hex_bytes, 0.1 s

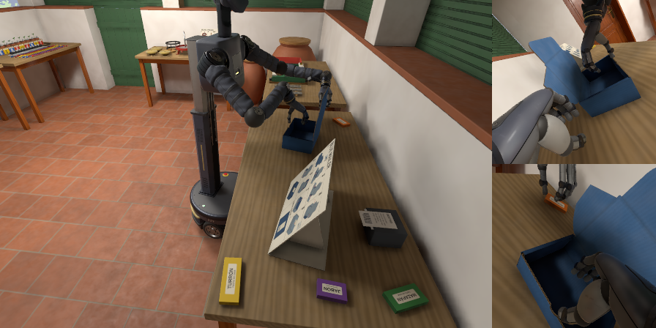R 290 668 1388, -5 100 -1, 100 5 6, 62, tips 15 8 124, 21 85 125, 4 86 126, -12 86 122, -28 88 109. L 470 654 1566, -10 93 -37, 17 38 91, 31, tips 15 -24 125, 21 -70 125, 4 -70 125, -13 -71 121, -28 -73 110. Base. Camera 780, 0 57 82, 100 0 0

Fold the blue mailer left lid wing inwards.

76B8148597E27FB7CC5AA80080080080080080080080080080080080080080080076E78F8508477E57CBAC3800800800800800800800800800800800800800800800800800800
